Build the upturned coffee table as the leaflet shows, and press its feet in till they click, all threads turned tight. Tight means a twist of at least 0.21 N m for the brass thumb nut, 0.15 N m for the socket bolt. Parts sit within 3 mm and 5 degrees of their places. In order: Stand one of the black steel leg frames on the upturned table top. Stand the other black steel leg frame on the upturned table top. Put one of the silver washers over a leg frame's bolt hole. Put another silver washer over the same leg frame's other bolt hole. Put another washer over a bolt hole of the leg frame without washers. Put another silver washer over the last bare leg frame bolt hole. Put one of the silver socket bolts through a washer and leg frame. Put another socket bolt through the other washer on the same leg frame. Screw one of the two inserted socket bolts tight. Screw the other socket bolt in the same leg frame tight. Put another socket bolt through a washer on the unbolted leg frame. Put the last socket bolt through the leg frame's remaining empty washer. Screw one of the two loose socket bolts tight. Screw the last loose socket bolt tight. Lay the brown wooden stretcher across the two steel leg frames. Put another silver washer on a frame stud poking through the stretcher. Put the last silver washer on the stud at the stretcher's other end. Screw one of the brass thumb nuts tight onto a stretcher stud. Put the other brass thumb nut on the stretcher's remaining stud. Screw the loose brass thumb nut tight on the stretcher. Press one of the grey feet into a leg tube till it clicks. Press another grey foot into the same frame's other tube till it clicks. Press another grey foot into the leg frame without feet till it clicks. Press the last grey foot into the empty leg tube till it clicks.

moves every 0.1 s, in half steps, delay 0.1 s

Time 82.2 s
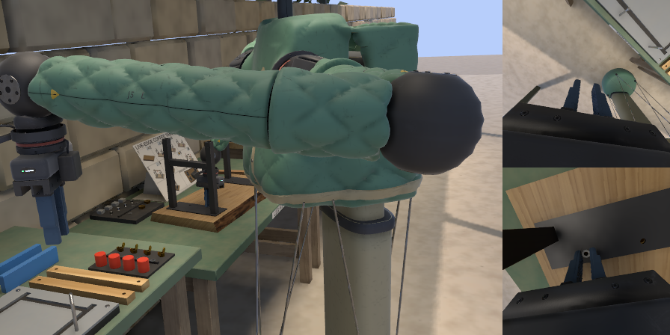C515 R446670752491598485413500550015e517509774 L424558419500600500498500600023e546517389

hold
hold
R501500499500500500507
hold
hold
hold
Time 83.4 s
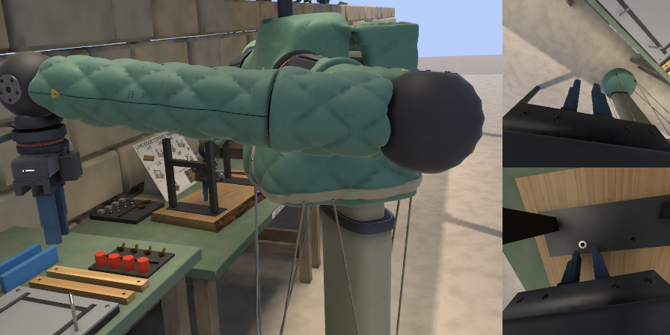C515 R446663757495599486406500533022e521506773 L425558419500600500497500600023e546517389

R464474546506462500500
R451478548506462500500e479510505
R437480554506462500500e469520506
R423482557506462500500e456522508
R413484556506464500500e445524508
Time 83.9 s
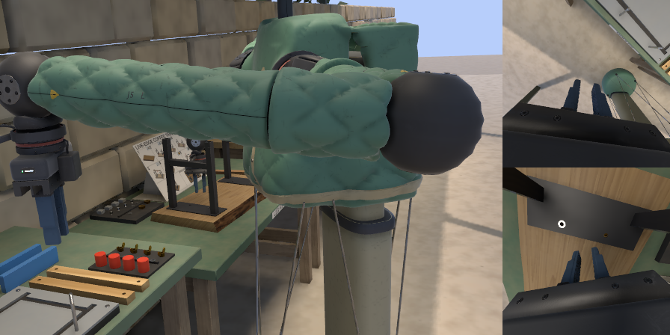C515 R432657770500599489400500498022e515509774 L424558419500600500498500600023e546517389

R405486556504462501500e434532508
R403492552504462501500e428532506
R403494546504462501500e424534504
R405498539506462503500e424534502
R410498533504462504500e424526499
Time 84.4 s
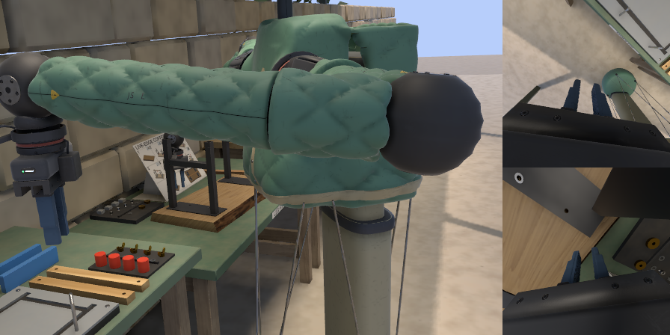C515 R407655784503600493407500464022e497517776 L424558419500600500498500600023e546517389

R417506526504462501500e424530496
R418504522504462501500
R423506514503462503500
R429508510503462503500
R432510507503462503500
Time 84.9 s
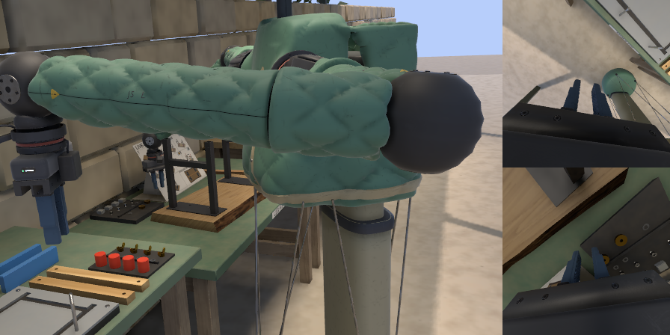C515 R385657790503600497425500434022e478523774 L424558419500600500498500600023e546517389

R434512506503462503500
R435514504503462503500
R438514501503462503500
R441516498502462504500
R443518498500462503500
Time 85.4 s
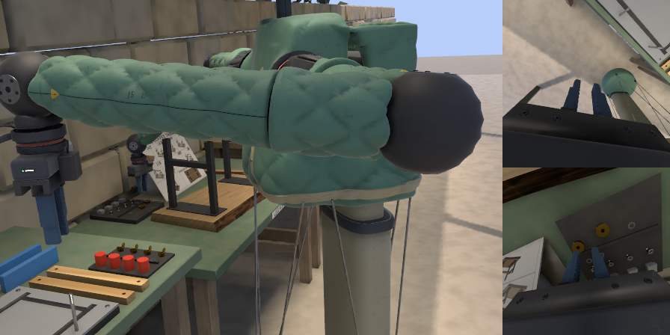C515 R367662791502600499453500412022e462529770 L424558419500600500498500600023e547517389

R450522497501466501500
R462522497501474501500
R479514496501484501500
R493504499
hold
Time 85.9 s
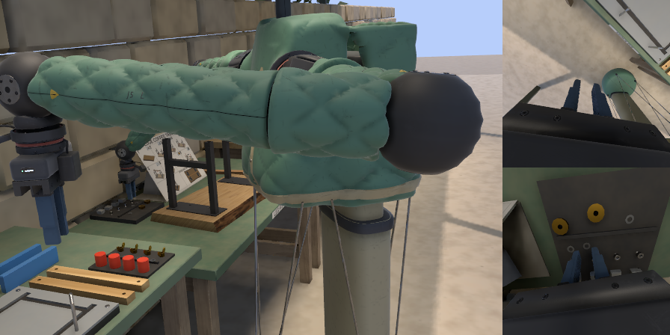C515 R356668791501600500475500403022e452533766 L424558419500600500498500600023e547517389

hold
hold
hold
hold
R501496496
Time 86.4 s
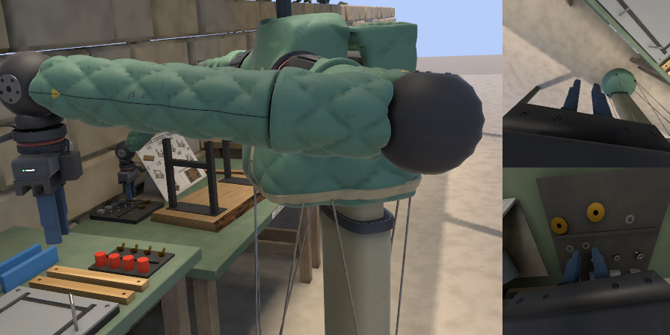C515 R356668791501600500475500403022e452533766 L424558419500600500498500600023e547517389

hold
hold
hold
R503514500
R504532498
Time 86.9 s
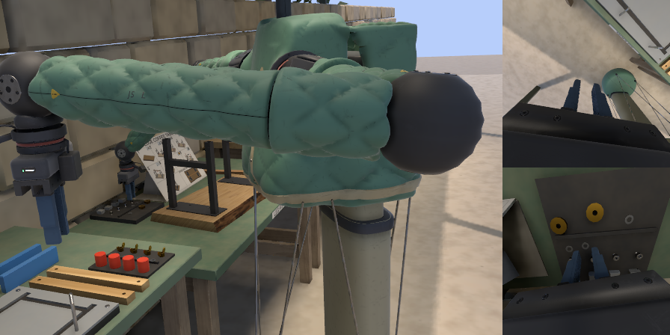C515 R356669790501600500475500403022e451534766 L424558419500600500498500600023e547517389

R503536497
R501526499
R501518499
R503510500e480504489
R503502500
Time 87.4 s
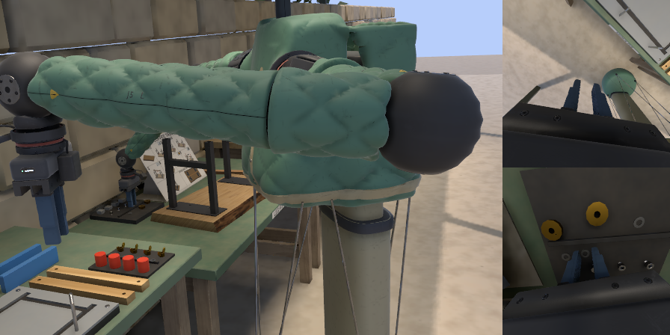C515 R356676790501600500475500403022e447537764 L424558419500600500498500600023e547517389

hold
hold
hold
R503500497500500500491
hold
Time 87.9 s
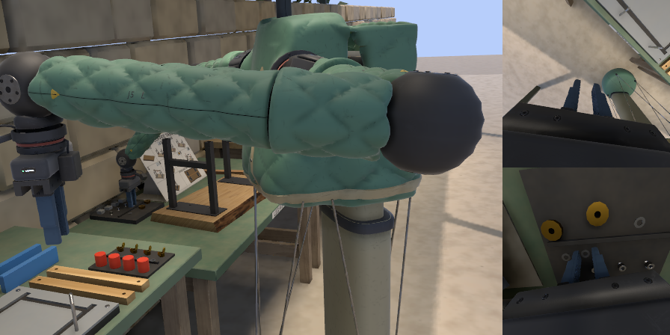C515 R356676790500600500475500403022e446537763 L424558419500600500498500600023e547517389

hold
hold
R503500500
hold
hold
R504482498500502500500
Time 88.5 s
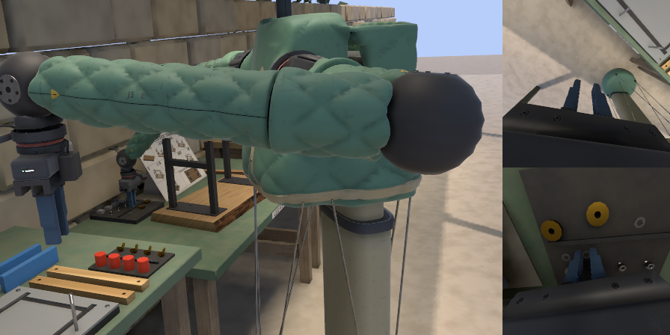C515 R356676790500600500475500403015e446536763 L424558419500600500498500600023e547517389

R510466498500506500500
R525456497500516500500
R539454494500528497500
R547456492500536497500
R552460492497538497500
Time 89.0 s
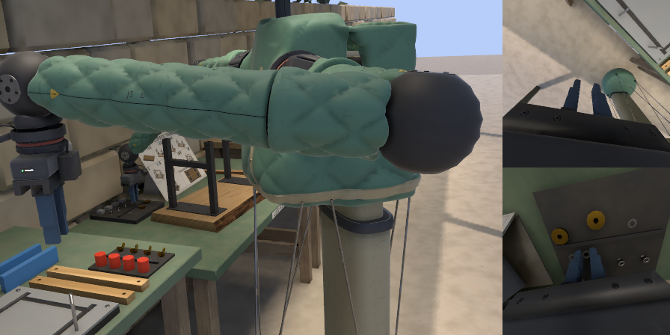C515 R361669790501600500464500407015e454532767 L424558419500600500498500600023e547517389

R554464490497538497500
R556468490497540497500
R559470490497540497500
R565472490497540497500
R568474487497540497500e558484514
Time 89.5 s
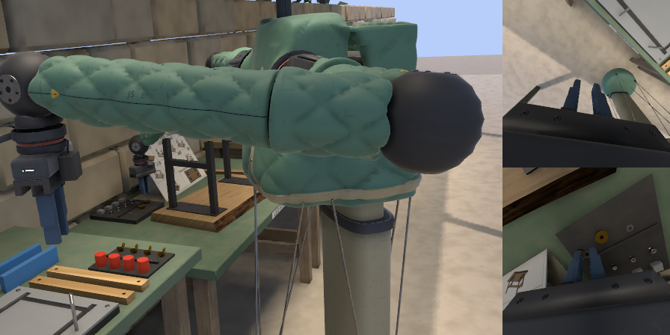C515 R376660788503600497430500428015e473525773 L424558419500600500498500600023e547517389

R572478486497540497500e560486513
R576482484497538497500e561484509
R582488481496538499500e560482507
R589498480494540497500
R591502477494540497500
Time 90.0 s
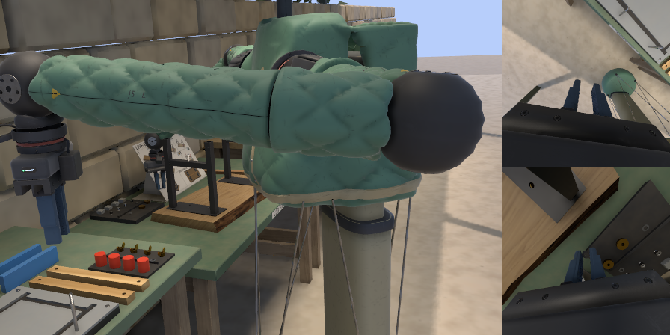C515 R396657784503600493409500458015e492519776 L424558419500600500498500600023e546517389

R584508473496538499500
R580512471496540499500e547486500
R564510470494538500500
R552508469494538500500
R542506471496540499500
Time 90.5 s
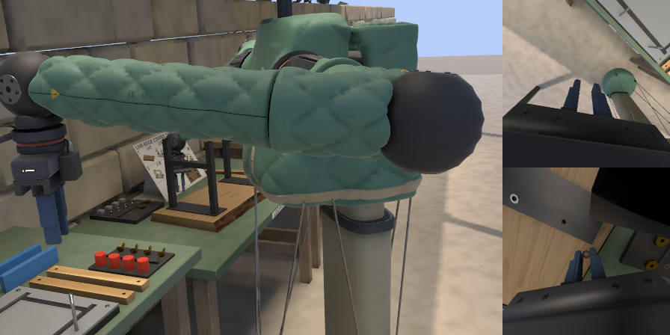C515 R416660777501599488400500493015e504514776 L424558419500600500497500600023e546517389

R533506471496540499500
R525504471496540502500e516494498
R521504473496538502500e514498500
R515504470496538502500e508496500
R511504471496538502500e500496500
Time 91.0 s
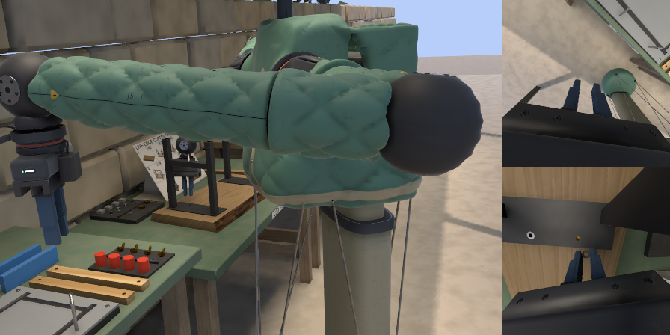C515 R423662770496599485404500529015e508512775 L424558419500600500498500600023e546516389

R509512473497532500500
R504510479499524501500
R501506487500514500500
hold
hold
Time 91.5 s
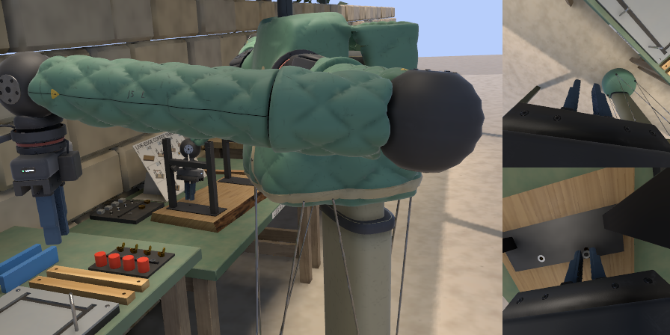C515 R424665764492599485413501550015e507511775 L424558419500600500498500600023e546517389

hold
hold
hold
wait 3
R501510499
R501520496
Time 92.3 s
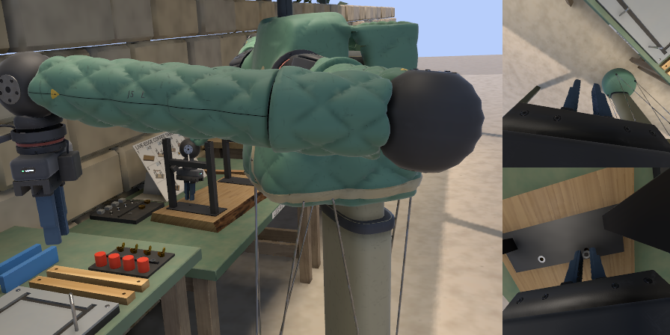C515 R424665764492599485413501550015e506512775 L424558419500600500498500600023e546517389

R501520496
R503514500
R503508500
R501504499
hold
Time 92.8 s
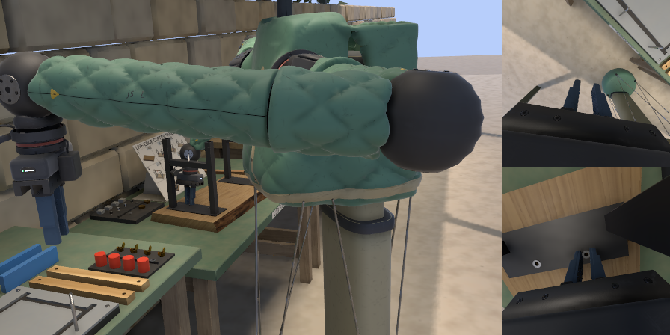C515 R424670764492599485413501550015e503513776 L424558419500600500498500600023e546517389

hold
hold
hold
R503498500499500501508
hold
hold
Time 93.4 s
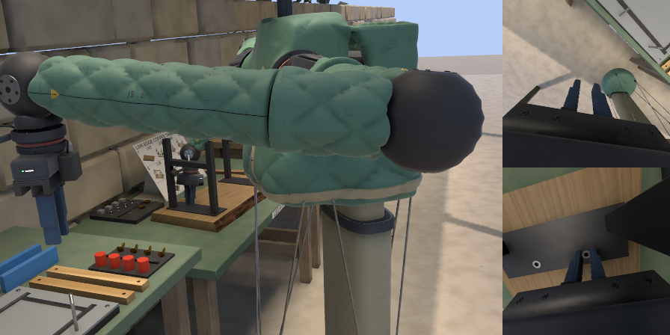C515 R424669764491598484413500550023e503513776 L424558419500600500498500600023e546517389

hold
R503482503e514498500
R506454508e541486498
R510422515e559470493
R517398522e576460490
